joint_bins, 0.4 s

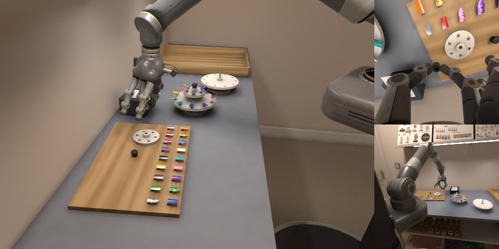R joints -30 55 -2 72 -14 56 -97, 674 333 120, 7 3 -100, -34 94 0, 15, tips 0 -20 176, 30 108 169, 0 18 178, -30 108 169. Torso joints 777. Base. Camera -113 880 580, 63 -59 -50, -67 -74 2

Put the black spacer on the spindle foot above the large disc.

163 113 129 150 131 121 101 0 128 128 128 128 128 128 128 128 128 128 128 128 128 128 128 128
